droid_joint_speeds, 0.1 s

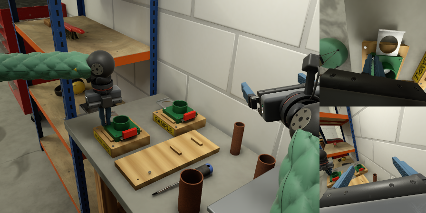R joints 28 30 -11 107 77 -46 140, 874 -220 347, 68 73 -7, 73 -65 20, 110. L joints 49 48 -59 104 -116 94 121, 749 279 70, 0 0 -100, 96 -28 0, 8. Torso joints 707. Base. Camera 306 -479 599, 59 65 -48, 74 -67 2

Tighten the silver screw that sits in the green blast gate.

[0.00, 0.00, 0.00, 0.00, 0.00, 0.00, 0.00, 0.00, 0.09, 0.03, -0.12, -0.01, 0.05, -0.07, -0.97, 0.95, 0.000, 0.000, 0.000, 0.00]
